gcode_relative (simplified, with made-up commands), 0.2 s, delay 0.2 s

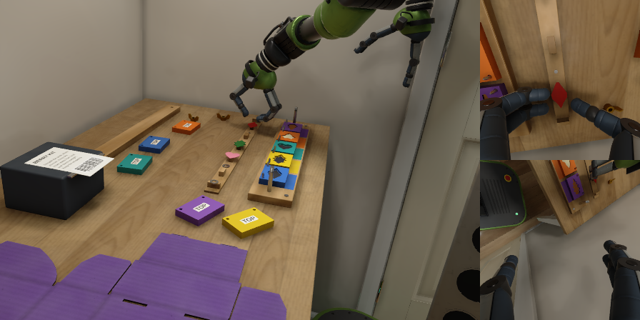R 231 -226 207, 41 0 -91, 91 0 41, 126, tips 0 -75 146, 12 74 147, -12 74 147. L 484 -35 34, 5 1 -100, 98 19 5, 28, tips 0 23 129, 12 -22 130, -12 -22 130. Base. Camera -105 880 373, 52 -76 -39, -80 -59 9

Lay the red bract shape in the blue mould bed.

T2 G91 G1 X-0.1 Y0.0 Z-0.7 A0.0 B0.0 C0.0 S28.1
